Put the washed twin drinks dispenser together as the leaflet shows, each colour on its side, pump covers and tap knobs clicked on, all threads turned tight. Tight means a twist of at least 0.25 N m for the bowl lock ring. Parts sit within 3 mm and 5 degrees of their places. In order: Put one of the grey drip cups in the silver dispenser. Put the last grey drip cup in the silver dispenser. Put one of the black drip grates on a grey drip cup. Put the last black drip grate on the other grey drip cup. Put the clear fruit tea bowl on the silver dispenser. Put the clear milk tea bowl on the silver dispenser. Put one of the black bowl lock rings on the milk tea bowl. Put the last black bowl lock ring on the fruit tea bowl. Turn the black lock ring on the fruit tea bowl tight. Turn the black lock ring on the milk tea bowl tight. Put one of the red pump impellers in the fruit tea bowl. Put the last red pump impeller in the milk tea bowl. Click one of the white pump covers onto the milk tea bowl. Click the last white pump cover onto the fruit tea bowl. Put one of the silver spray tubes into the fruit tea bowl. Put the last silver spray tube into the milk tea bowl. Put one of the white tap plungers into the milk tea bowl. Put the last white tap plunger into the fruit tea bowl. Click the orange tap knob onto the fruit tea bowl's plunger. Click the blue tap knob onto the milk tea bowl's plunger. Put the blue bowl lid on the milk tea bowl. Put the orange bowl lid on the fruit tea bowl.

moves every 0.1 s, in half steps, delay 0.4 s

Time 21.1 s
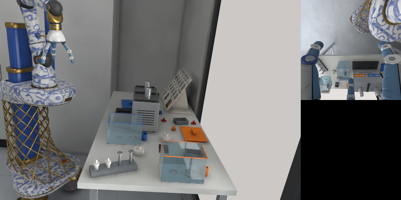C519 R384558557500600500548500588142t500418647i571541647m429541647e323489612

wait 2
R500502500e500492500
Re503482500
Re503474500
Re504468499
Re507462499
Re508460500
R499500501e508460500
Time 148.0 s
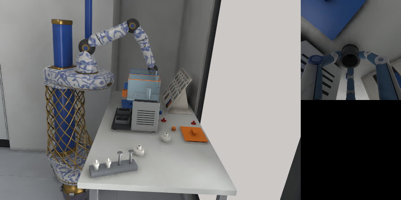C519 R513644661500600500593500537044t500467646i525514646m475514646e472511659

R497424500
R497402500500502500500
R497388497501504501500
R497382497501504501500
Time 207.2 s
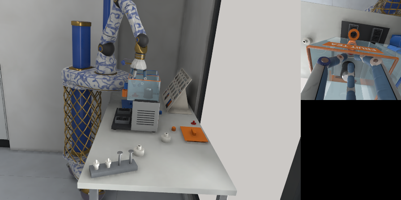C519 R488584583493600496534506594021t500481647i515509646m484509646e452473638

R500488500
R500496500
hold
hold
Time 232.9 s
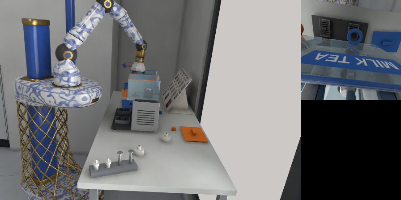C519 R486598622494600498535504594020t500482646i516509646m484509646e436483590

R500422500
R500446500
R503470500
R503486500
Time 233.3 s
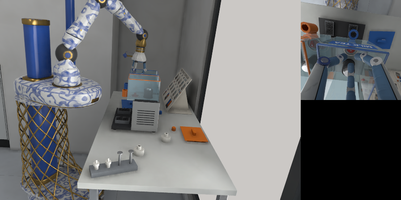C519 R486579622494600498535504594022t500481646i516510647m484509646e428477586

hold
hold
hold
R506498494t500494500i505503499m495503500
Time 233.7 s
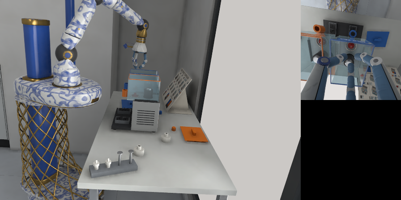C519 R486569622494600498535504594022t500481646i516510647m484509646e425476585

R516496488t500489500i510505499m490506500
R537492472500502500500t500485500i514508500m486508500
R559490457500506500500t500483500i515509500m484509500
R577490442500508500500t500482500i516509500m484509500e540520498
R592492431500508500500t500488500e550528497
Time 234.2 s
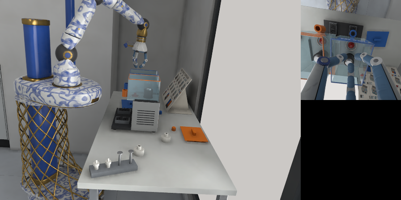C519 R487568621494600498535504594027t500478647i519511646m482511646e426476584

R597496425500508497500
R602500421500508497500i503502500
R599504421500508497500
R595512420500506497500
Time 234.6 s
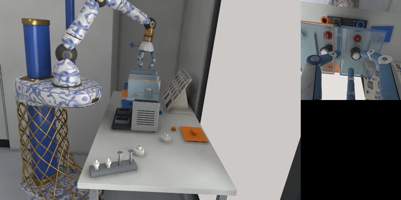C519 R501566611493600498539504592069t500457647i536521646m464521646e435481583

R585528418500506494500
R574544415500506494500
R555562416500504494500
R537578417500504494500
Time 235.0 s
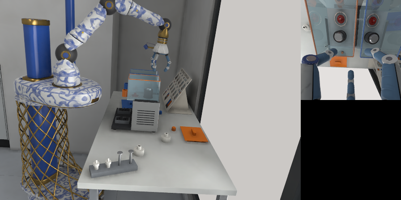C519 R522566594494600499544504590077t500453647i541523646m460523646e450491579

R523588420
R513594421500504497500
R507598424500504497500
R501600426499502496500
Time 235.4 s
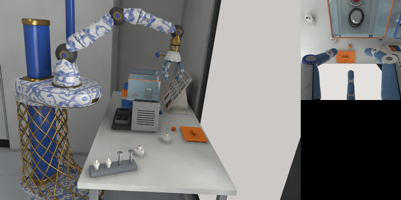C519 R537577576496600500548502588077t500453647i541523646m460523646e460502571

R497600431499500496500
R491600436
R487594449500498497500e516536476
R482584464500496497500e513530485
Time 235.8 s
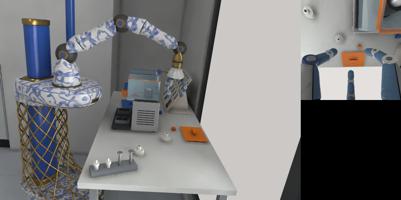C519 R540598559498600500550501587077t500453647i541523646m460523646e465510563

R482564478499496499500
R485542487500496500500
R492522494
R496510499
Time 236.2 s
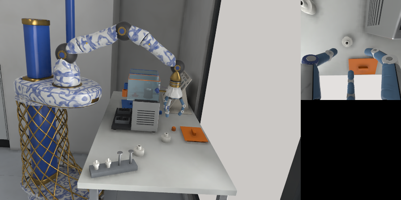C519 R538620546499600500549500587077t500453647i541523646m460523646e469518557

hold
hold
R500500500
hold
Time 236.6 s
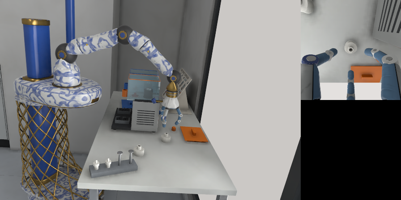C519 R536628544499600500547500588077t500453647i541523646m460523646e470521556

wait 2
R500510500t500506500i495497500m505497500
R500524500t500511500i490494500m510494500
R501546501499500499500t500512500i490494500m510494500
R501562501t500512500i490494500m510494500
R501560501t500512500i490494500m510494500
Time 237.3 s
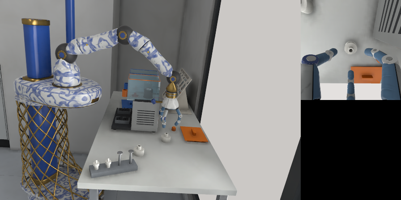C519 R536629544499600500547500588077t500454647i541523646m460523646e470521556

R500550500t500512500i490494500m510494500
R499532499t500512500i490494500m510494500
R500516500t500512500i490494500m510494500
R500506500t500506500i490495500m509495500
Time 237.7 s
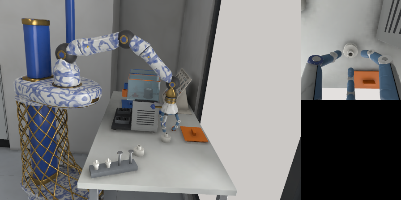C519 R536639544500600500547500588049t500468647i529517646m471516646e473529556

Rt500504500i495498500m505498500
Rt500502499i499499499m501500499
Rt500510495i490494494m511494494
Rt500517491i481489488m519489488
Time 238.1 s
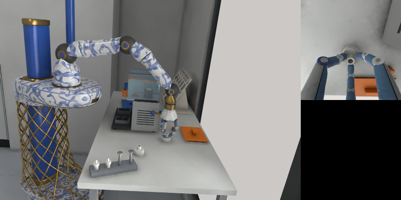C519 R536646544500600500547500588021t500483647i517510647m483509647e474533555

Rt500521488i475485483m525486483
Rm524486483
Ri474485482
hold
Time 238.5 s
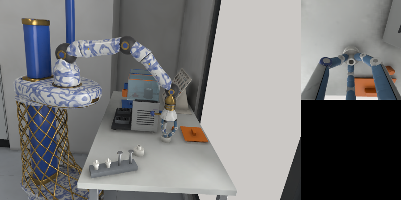C519 R536646544500600500547500588016t500485646i515509646m486508646e474533555

R500498500m523487484
R500492500
R500480503
R501464504
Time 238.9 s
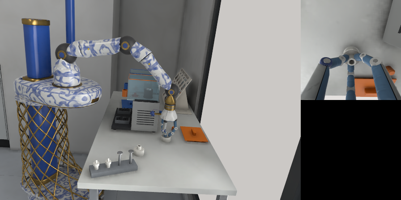C519 R536646544500600500547500588014t500487646i515509646m487507645e474533555

R504438510
R507416516
R508396526
R509386536
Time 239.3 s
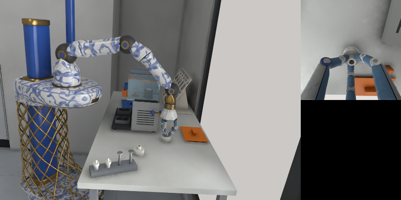C519 R536643545500600500547500588014t500487646i515509646m487507645e473529556

R508384545
R506384552
R503386558
R500390564e472454538
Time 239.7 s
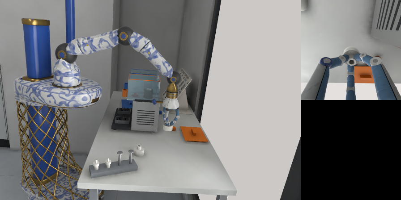C519 R538623549500600500547500588014t500487646i515509646m487507645e468516559

R497392566e474460539
R496392571
R492394572
R486398575501502501500
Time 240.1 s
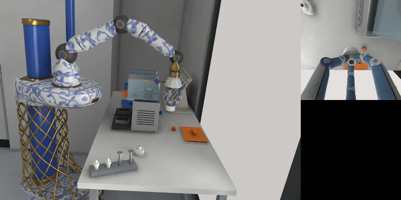C519 R538598561500600499547500588014t500487646i515509646m487507645e462504566

R475408577
R459420578i475484481m523488484
R438440580500500503500
R419460581
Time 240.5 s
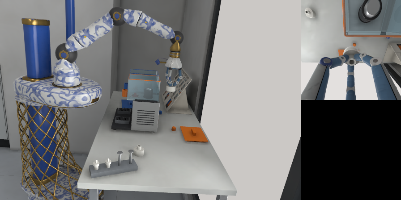C519 R537575576500600499547500588014t500487646i515509646m487507645e456497574

R408480578
R398494576
R394504575
R394510572
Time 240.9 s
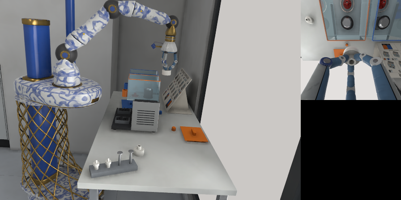C519 R525559594500600499548501588014t500487646i515508646m487507645e444486580

R403522566
R414534558500498503500
R438550540
R463560525
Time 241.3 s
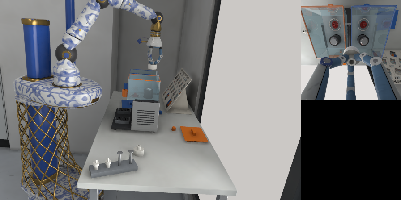C519 R503559610500600499548501588014t500487646i515508646m487507645e428477582

R483556511
R493544504
R497526500
R500512500
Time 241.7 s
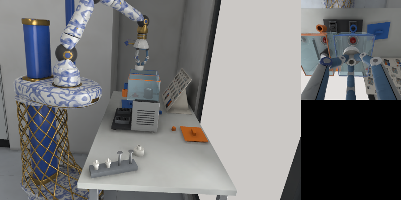C519 R487568621499600499547501588014t500487646i515508646m487507645e423475584

hold
hold
hold
hold
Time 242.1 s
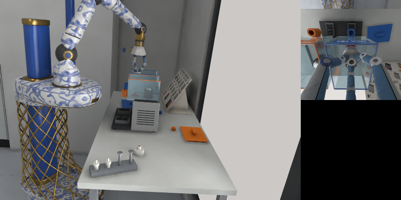C519 R486576622499600499547501588014t500487646i515508646m487507645e425476585

hold
R501508499
R501518499
R500540497500500503500e515510516
R500562497
R501570499
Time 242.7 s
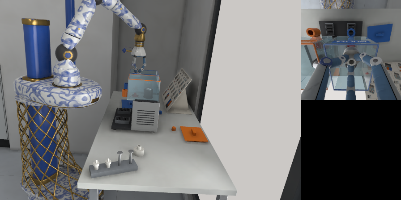C519 R486577622499600499547501588014t500487646i515508646m487507645e426476585

R499564499
R499542499t501519489i475484482m523489485
R499522499
R499512499
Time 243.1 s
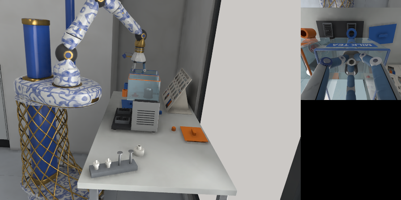C519 R486589621497600499547502588014t500487646i515508646m487507645e431479589

R500508500
R503508500
R503506500
R500506500
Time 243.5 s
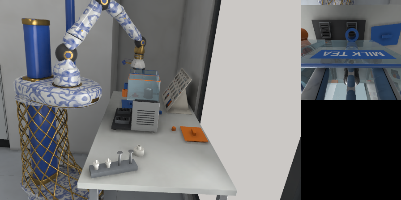C519 R486595621497600499547502588014t500487646i515508646m488508645e434481590

hold
R499502499
Rt501519489i474485482m522487485
hold
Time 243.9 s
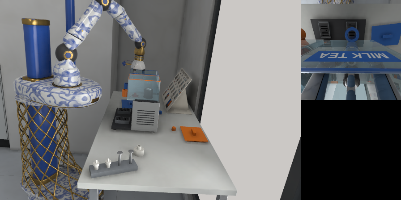C519 R486597621497600499547502588014t500487646i515508646m488508645e435482591

R500500500t501519489
Rt501519489
R500504500t501519489
R499510499t501519489
R499514499t501519489
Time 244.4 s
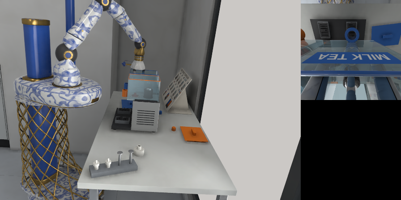C519 R486597621497600499547502588014t500487646i515508646m487508645e435482591

R500520500t501519489m522487486
R499524499i475486483m523486484
R499528499
R499530499
R499528499
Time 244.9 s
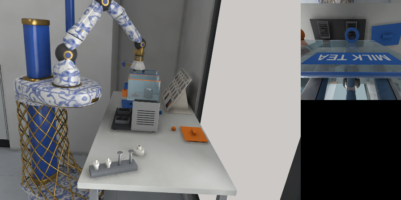C519 R486598621498600500547501588014t500487646i515508645m487508645e435482591

R499522499
R500514500
R500506500
R499500499
R499498499
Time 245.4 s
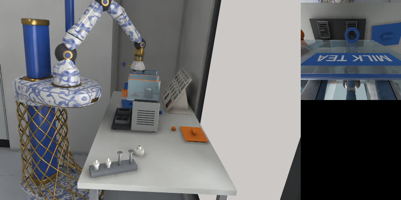C519 R486598621498600500547501588014t500487645i515508645m487508645e435482591

R499496499
hold
hold
Rt500510495i486492493m512493493
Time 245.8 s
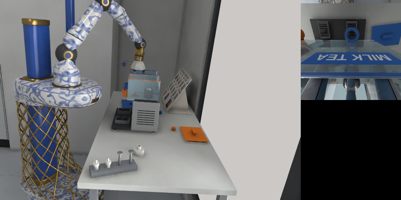C519 R486598621497600499547502588014t500487645i515508645m488508645e435482591

Rt500499500i499500500m501500500
Ri501500500m499500500
Rt500499500i501500500m499500500
Rt500498499i501500499m499500499
Rt500497499i502501499m499501499
Rt500497500i503501499m498501499
Ri502501500m498501500
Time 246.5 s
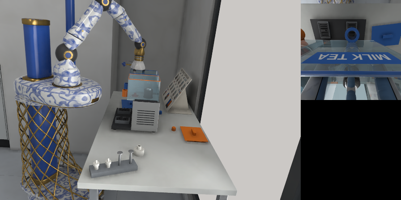C519 R486597621497600499547502588019t500485646i517510646m485509646e435482590

R500496500t500497501
R500488500t500496501i499500501m498501501
R500472500i500500501m498501501
R500450500t500497501m498501501
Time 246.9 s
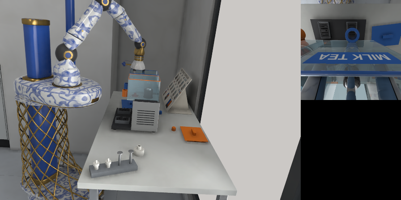C519 R486597621497600499547502588024t500482645i520511645m484510645e435482590

R501432501m498500501
R500420500
R500418500i500501500
R500424500
